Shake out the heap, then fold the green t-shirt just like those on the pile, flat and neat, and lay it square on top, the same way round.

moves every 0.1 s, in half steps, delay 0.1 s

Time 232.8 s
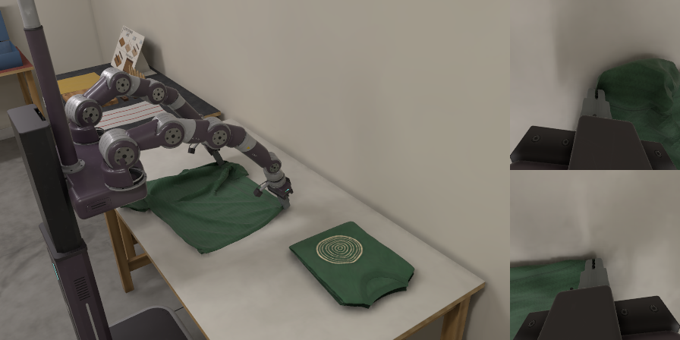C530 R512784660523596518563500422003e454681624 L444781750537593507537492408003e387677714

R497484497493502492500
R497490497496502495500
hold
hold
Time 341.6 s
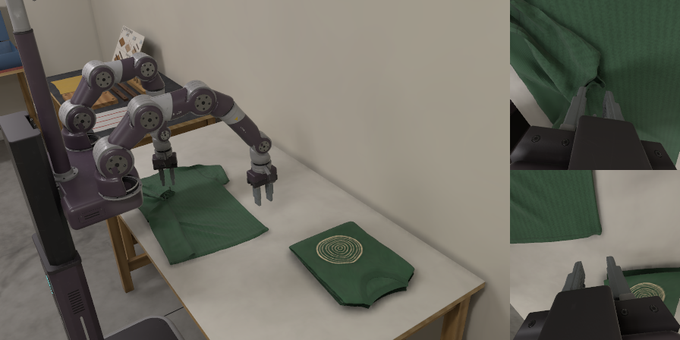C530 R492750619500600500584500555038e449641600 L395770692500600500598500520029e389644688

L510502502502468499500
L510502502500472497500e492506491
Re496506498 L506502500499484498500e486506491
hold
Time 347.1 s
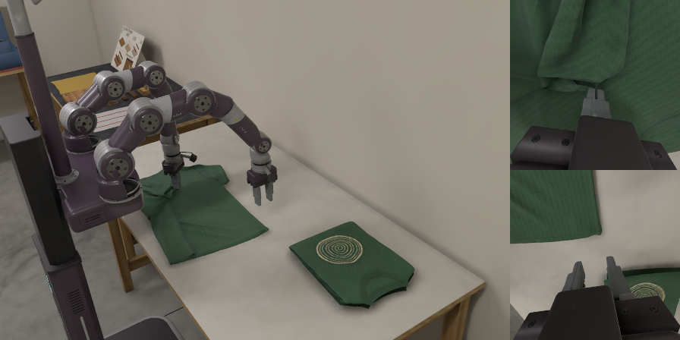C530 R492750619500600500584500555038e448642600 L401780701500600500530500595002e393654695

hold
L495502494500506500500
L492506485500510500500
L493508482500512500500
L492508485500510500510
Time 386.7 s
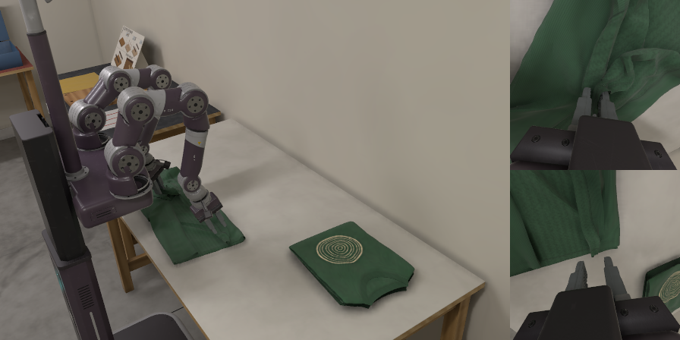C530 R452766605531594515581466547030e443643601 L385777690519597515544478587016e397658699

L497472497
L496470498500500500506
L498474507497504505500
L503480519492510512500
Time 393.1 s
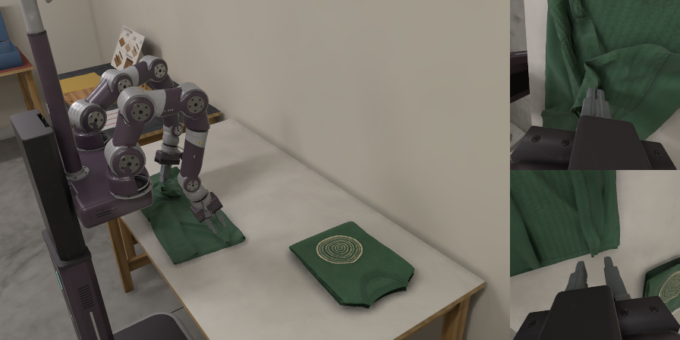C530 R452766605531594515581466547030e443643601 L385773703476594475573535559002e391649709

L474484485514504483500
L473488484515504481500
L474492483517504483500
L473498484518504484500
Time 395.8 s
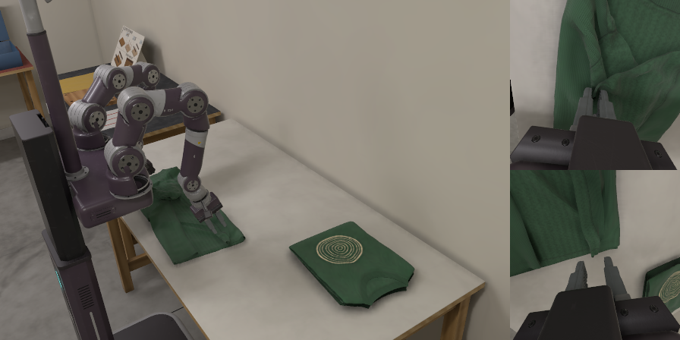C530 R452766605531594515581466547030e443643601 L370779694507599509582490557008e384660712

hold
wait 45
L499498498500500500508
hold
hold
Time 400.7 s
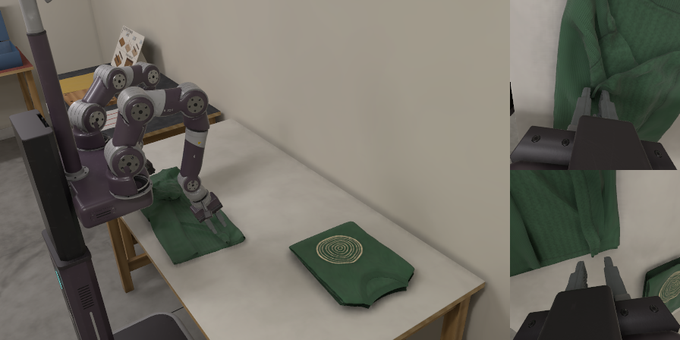C530 R452766605531594515581466547030e443643601 L370779694507599508582490557016e384659712

L499490498
L496478498500500500504
L496472498
L497470497500500500504
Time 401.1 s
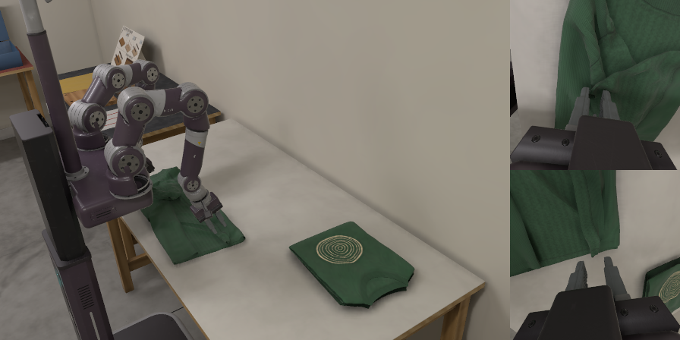C530 R452766605531594515581466547030e443643601 L370775694507599509582490557020e383655712

L505466496497506503500
L516458497492512507504
L521454497489514509500
L523454496489516509500
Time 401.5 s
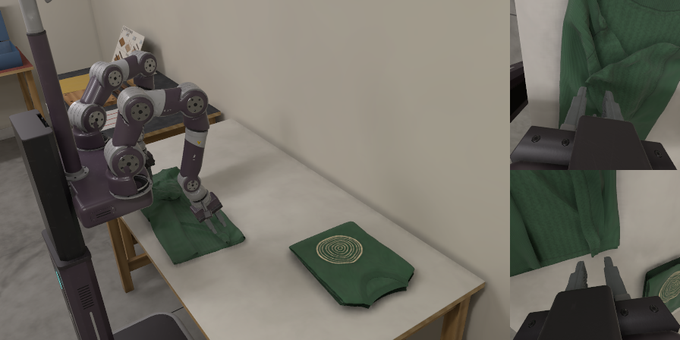C530 R452766605531594515581466547030e443643601 L373767693503600504586496551028e384643707

L516466497492512507500
hold
hold
L498500501
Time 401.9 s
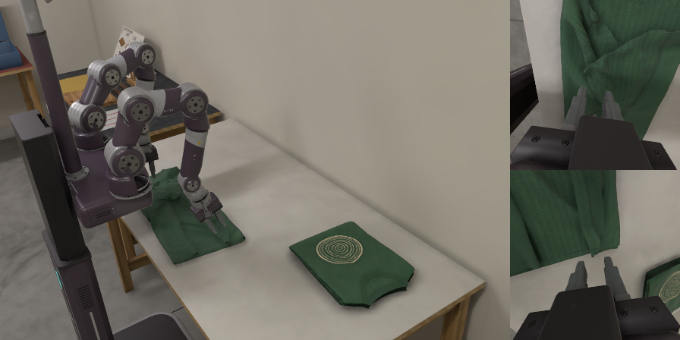C530 R452766605531594515581466547030e443643601 L375763693500600500589500546028e385638704

L500498500
R492498507502508506500 L524496500500508500500
R486500520505518514500 L557492501500520500500
R482500529503524519500 L578490501500526500500
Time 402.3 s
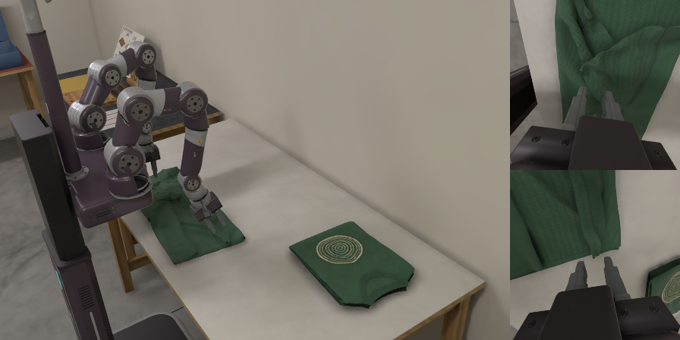C530 R450766608526596514587471539030e442642603 L383762693500600500593500538028e388636700

R481500530501526520503 L584492501500528500503
R481498530501528520500 L582494500499528498500
R481498530500528518500 L584494499500528497500
R480498528497526518500 L582496497500526497500
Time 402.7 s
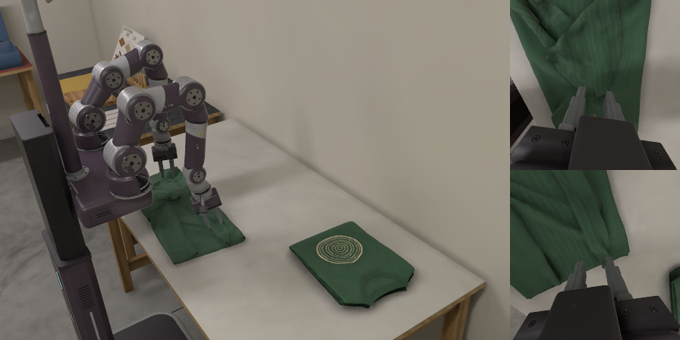C530 R447766614516598510596482522033e439640609 L400760693500600500598500520031e396634690

R480498528497526518500 L584498496500526500500
R481498530496528517500 L585498497500528500500
R481500530495528515503 L585498494500528500503
R481500530493528514500 L587500490499528498500
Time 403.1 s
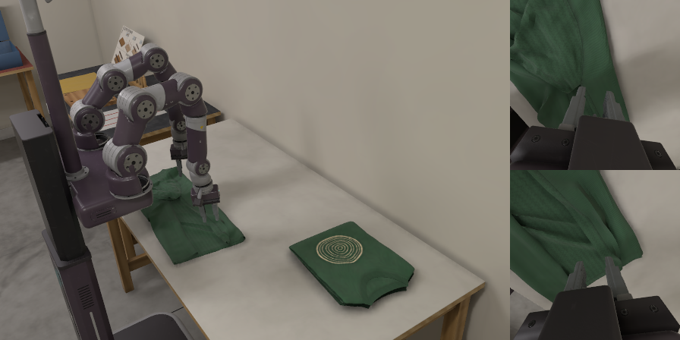C530 R443766620505600504600495501037e436639615 L419760692499600500600501500033e402636684

R481498530494528511500e494500532 L589504489500528497503e518512487
R482498529495528507500e490500528 L589506489500526497500e530530479
R484498530498528501500 L590508488499528498500e533538480
R485498532500528500500 L589510486499528498500e531544484
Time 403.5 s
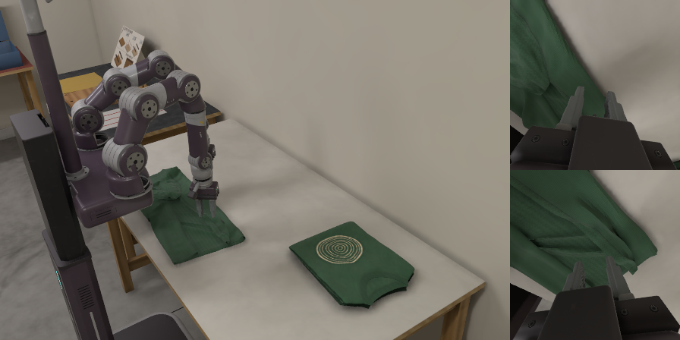C530 R439766627500600500598500480036e434639622 L439761690500600500598500479036e408642679

R486498533500528500500 L589512486500526497500e531548481
R486496533500528500500 L590512485500526497500e531554481
R486496533502528499500 L588514485499526498503e528562481
R489498523503518500500 L559512488499518498500e519546489
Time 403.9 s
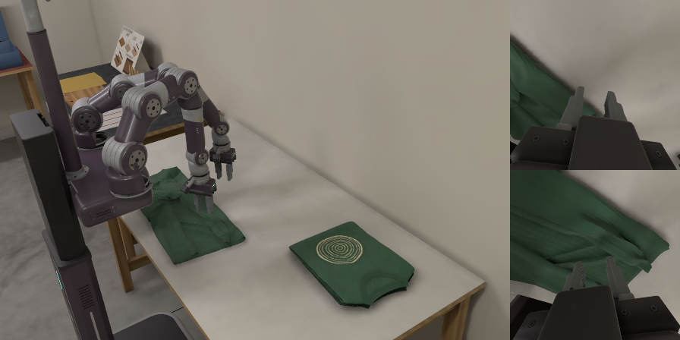C530 R436766634500600499591499459036e431639628 L458764686499600500591501459039e415654675

R495498510501508502500 L523504493500508497500
hold
hold
hold
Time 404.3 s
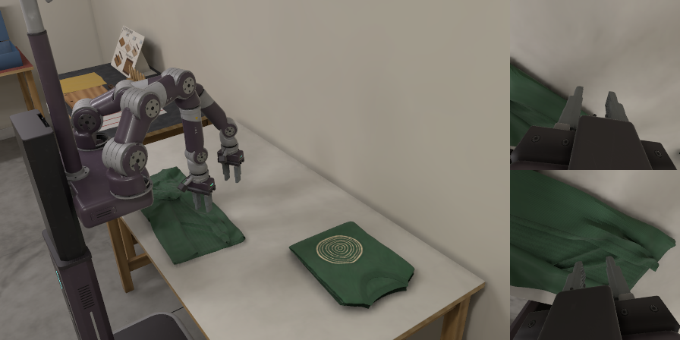C530 R436766635500600500590500456036e430639628 L461765686500600500590500456039e416656674

L498500501
hold
hold
hold
B499500496
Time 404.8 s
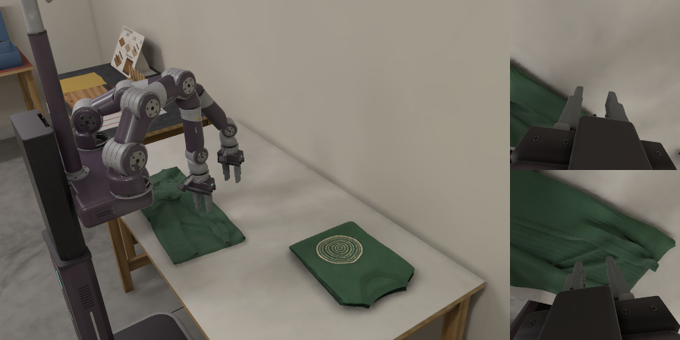C530 R436766635500600500590500456036e430639628 L461765686500600500590500456039e416656674

B497502485
B494503472
B492505459
B489506448
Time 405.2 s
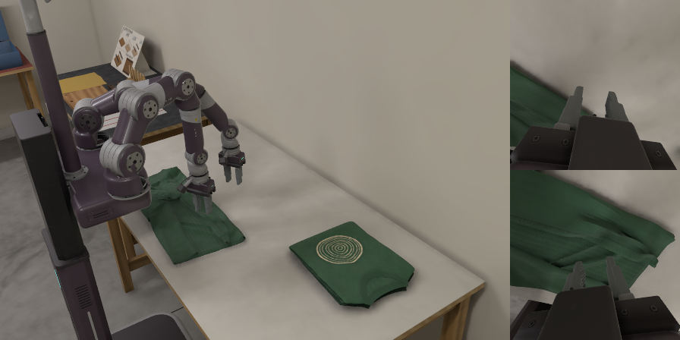C530 R435766630500600500587500451036e429639621 L464765679500600500587500451039e418656669

B487507439
B486508432
B486509427
B485509425
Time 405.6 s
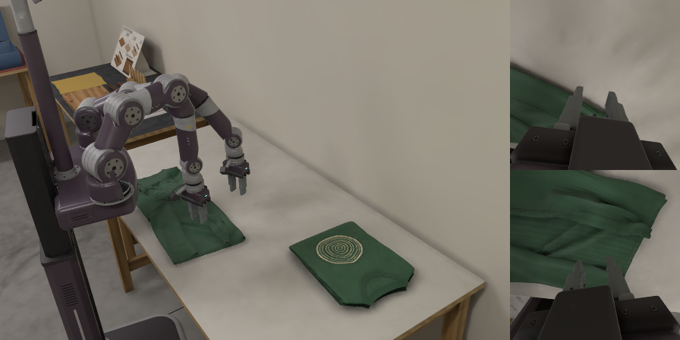C530 R432766614500600500576500435036e423639606 L469765657500600500576500435039e423656655

L498498501 B485509426
B486508429
B487508435
B488507443
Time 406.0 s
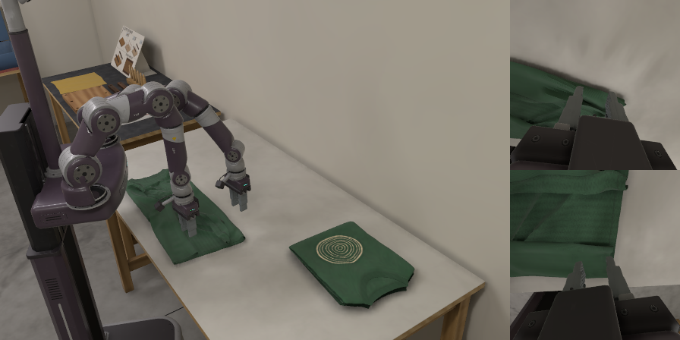C530 R423766595500600500558500419036e414639591 L469765628500600500558500419039e424656639

B491505453
B493504464
B495503478
B498501491
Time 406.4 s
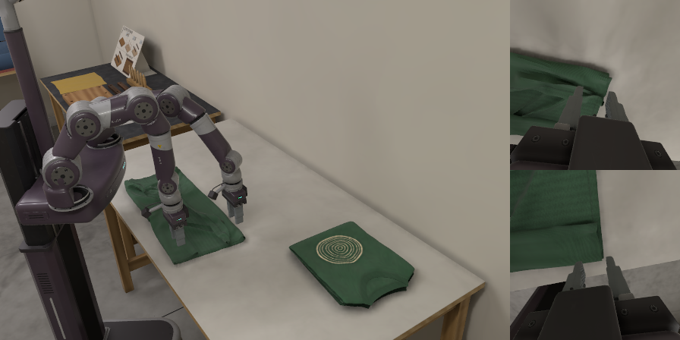C530 R417766588500600500548500413036e408639585 L467765614500600500549500413039e423656631

hold
hold
hold
hold
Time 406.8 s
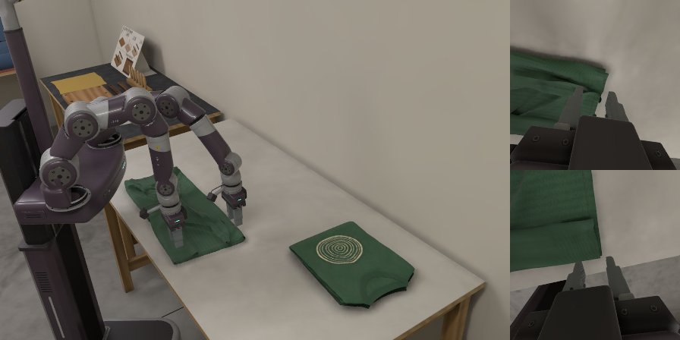C530 R417766587500600500548500412036e408639584 L467765614500600500549500413039e423656631

hold
R493522501503502500504 L500520500503500500500
R490546501504502502506 L504544499505500503503
R487552501505502503500 L507554499507502505500
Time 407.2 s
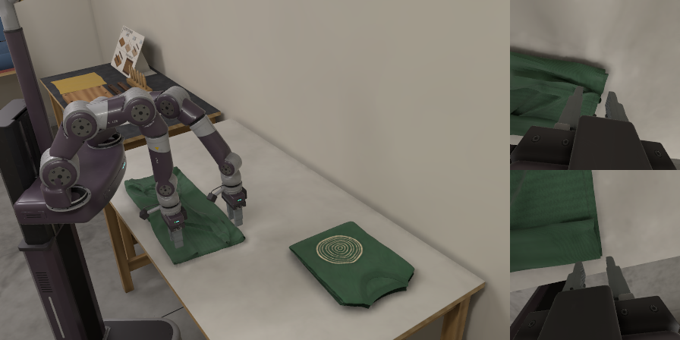C530 R416771588499600502547502412042e405645583 L468770614499600502549502413040e424662630

R489550502505502503500 L507552499505502503500
R494542502504502502500 L503544500
R496534501 L498534501
R497530500 L497530500
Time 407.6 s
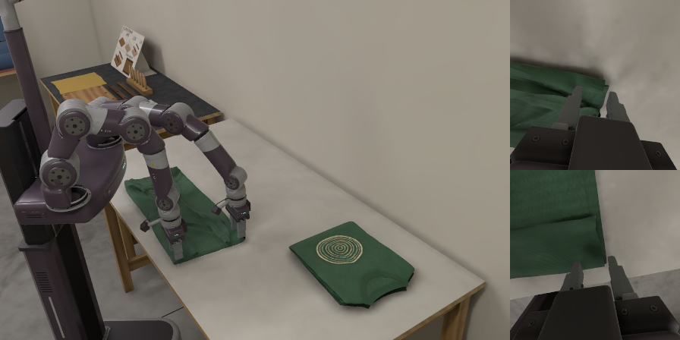C530 R415780588497600505546505412042e402655581 L469779614497600504548505412042e425673629

R498526501 L497528500
R498516501 L498516501
L498504501
hold
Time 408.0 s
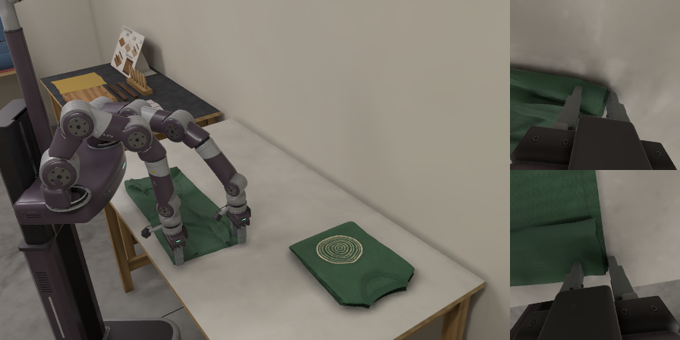C530 R415785588497600505546505412042e402659581 L469784614498600504548505412042e425677629

hold
hold
hold
L498500501
R497500500 L497502500
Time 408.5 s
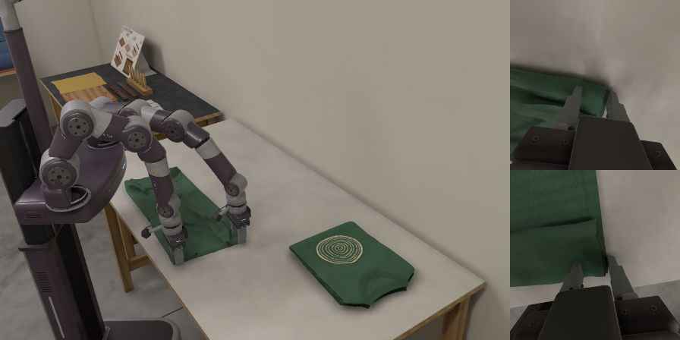C530 R415785588497600505546505411042e402659581 L469784614498600504548505412041e425677629

R497502500 L497502500
R497500500500500500492 L498502501500500500492
L498504501
R498500501
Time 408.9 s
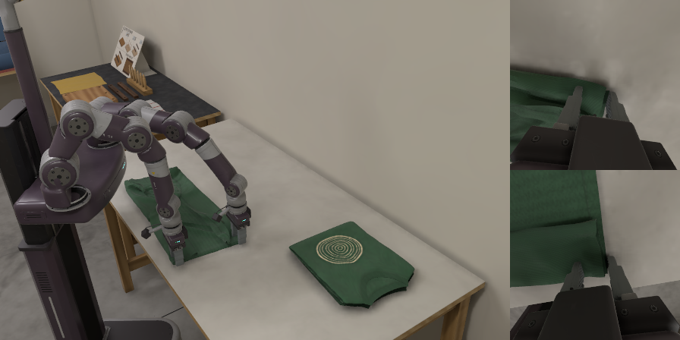C530 R415785588497600505546505411034e402659581 L469785614498600504548505412034e425678629

R500502500500500500497 L497502500500500500497
R500502500
hold
R498500501499500498492 L497502500500500500492
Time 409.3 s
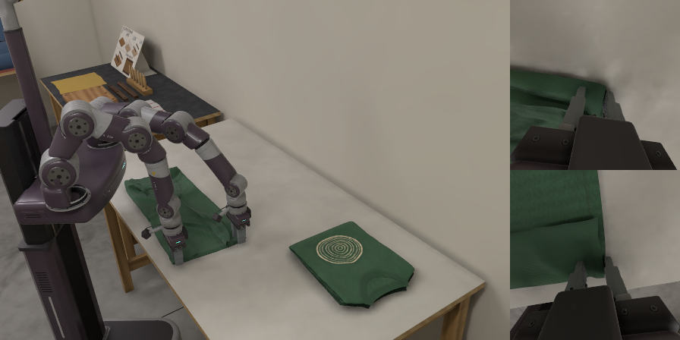C530 R415786588497600505546506411031e402660581 L469785614498600504548505412031e425678629

hold
R497502500500500500497 L498502501500500500497
hold
R499500498500500500492 L496502501500500500492
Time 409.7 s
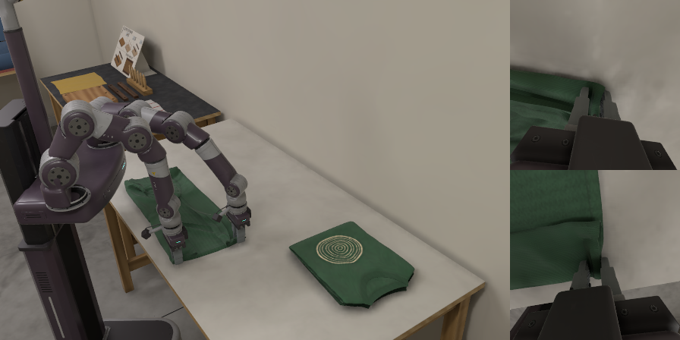C530 R415786588497600505546505411014e402660581 L469784614498600504548505412015e425678629

hold
R498502501500500500497 L498504501500500500495
hold
R497502500500500500496 L496502501500500500495
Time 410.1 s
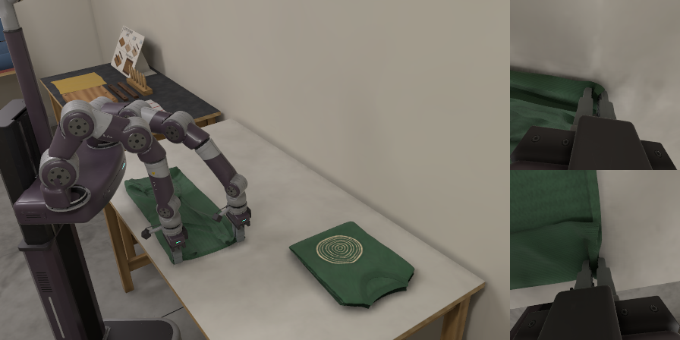C530 R415786588498600505546505411012e402660581 L469784614497600505548505412012e425678629

hold
R498500501500500500497 L497502503500500500497
hold
R497502500
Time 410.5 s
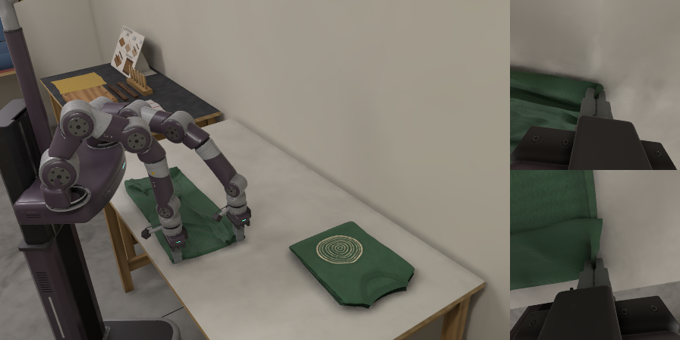C530 R415786588498600505546505411006e402660581 L469784614498600504548505412005e425678629

hold
R497502500500500500497 L497502500500500500497
hold
hold
hold
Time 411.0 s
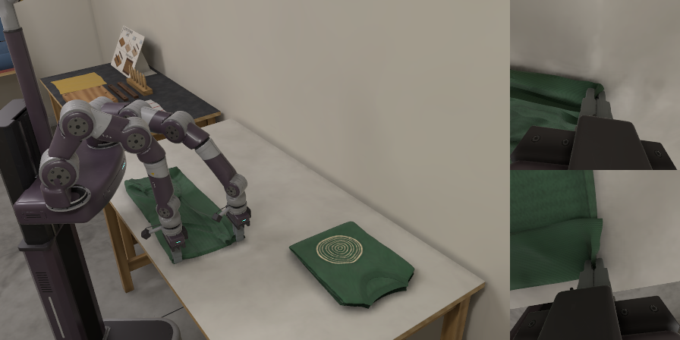C530 R415786588498600505546505411005e402660581 L469784614498600505548505412005e425678629

R503478492497498500500 L498480501499500498500
R508454482496496498500 L499458498496498498500
R510444481495496497500 L500444497496498498500
R507444483493496498500 L500442497496498498500
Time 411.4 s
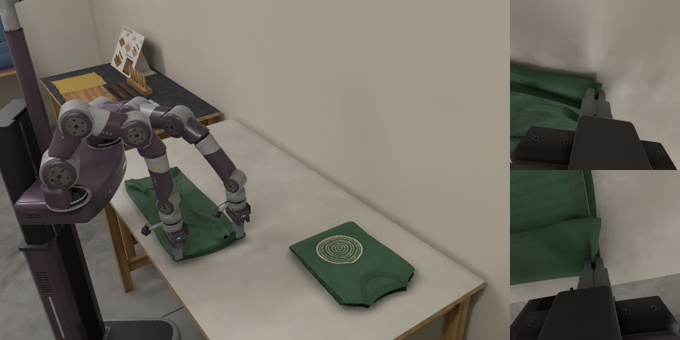C530 R417776585499600502548502413005e404652580 L469776613499600502549502413005e425670629

R504442489 L500440497496498498500
R500442494496498498500 L500442500496500498500
R497440497 L500440500
R496440501 L498440501499500498500
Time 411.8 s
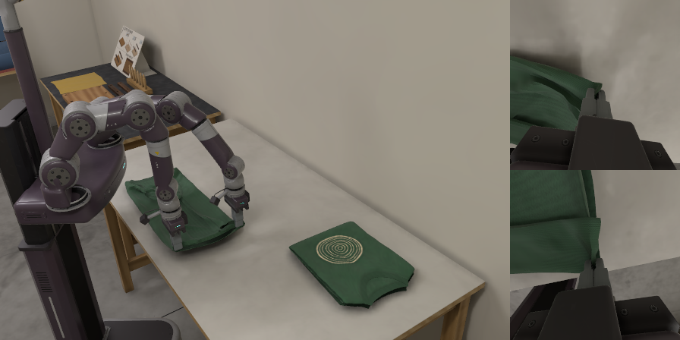C530 R418763584500600500550500413005e408638581 L470763613501600500549499413005e424658631

R496442501e508444503 L497440503e494474502
R496446501 L495444504
R496454501 L498452504500500497500
R494466502 L497464503
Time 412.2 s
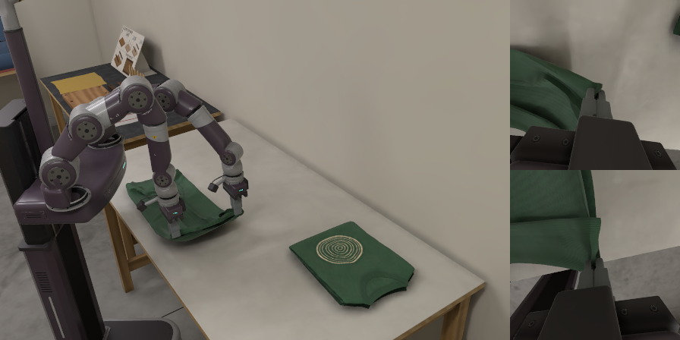C530 R418753584500600500549500413005e408627581 L469753614502600500549499413005e420649632

R493472501 L497468503
R496468501 L497466503499500498500
R497456503 L498456504
R494446505 L495446507
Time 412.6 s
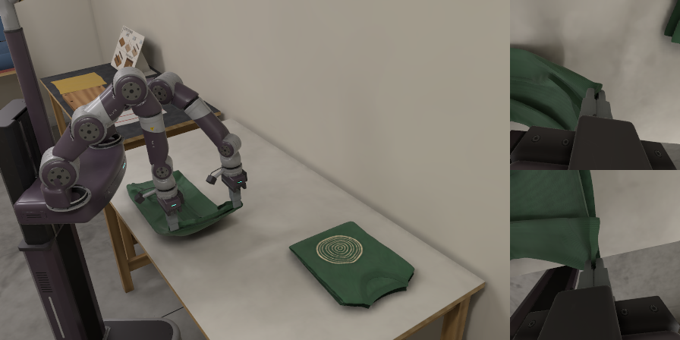C530 R417746584500600500550500413005e403620580 L469745614503600499549498413005e418643633

R494440508 L494440508499500498500
R494440508 L492440509
R492442509 L492440509
R492442512 L494440508500500497500
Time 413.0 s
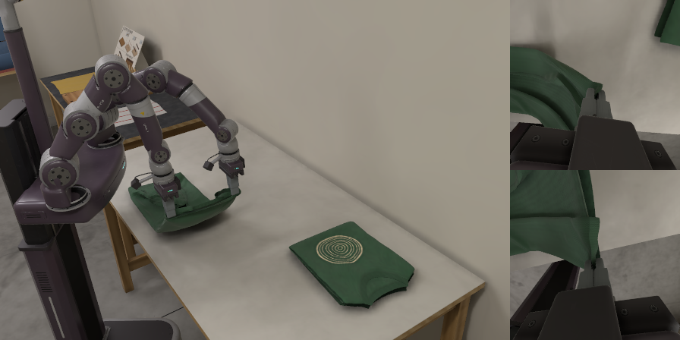C530 R416733586501600500549499413005e392610579 L468732616504600499549497413005e414633636

R491442514 L492442509
R491446514 L492446509
R492468509e476486494 L494466508e494474505
R497490503e492498499
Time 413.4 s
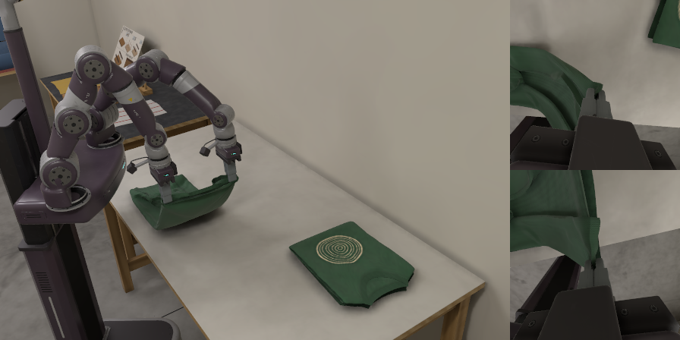C530 R414723589500600500550499413005e383604577 L466722618505600499549496413005e410626638

Re499502498 L500500500
hold
R497498500
hold
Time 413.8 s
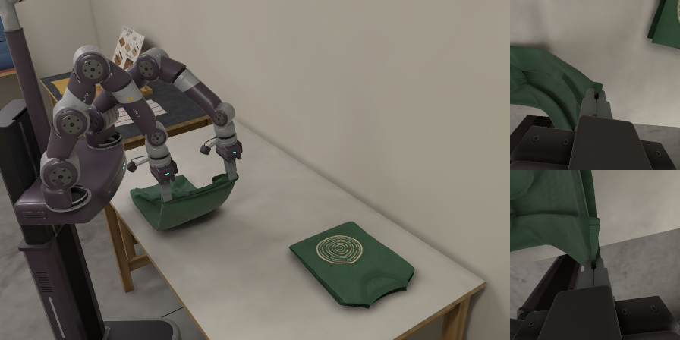C530 R415723588500600500550500413005e383604577 L467722618505600499549497413005e410626638

hold
hold
hold
hold
hold
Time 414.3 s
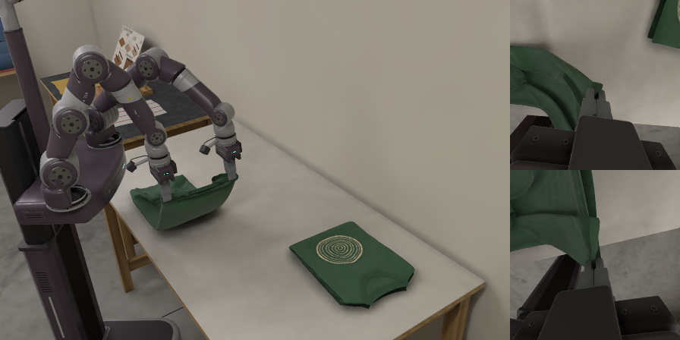C530 R415723588500600500550500413005e383604577 L467722618505600499549497413005e410626638

hold
B498503500
B493510500
B487518500
B481527500
